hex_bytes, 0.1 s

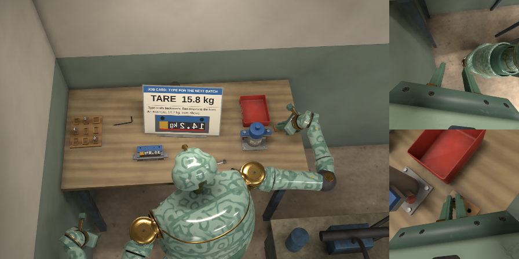R 454 1808 1057, -47 82 33, 59 0 81, 9. L -386 1797 515, 17 90 40, 94 -3 -34, 41. Base. Camera 1841, 2 87 50, 100 -2 0

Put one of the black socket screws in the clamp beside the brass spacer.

87E7F9750800800800FF9800800800800800800A19800800800
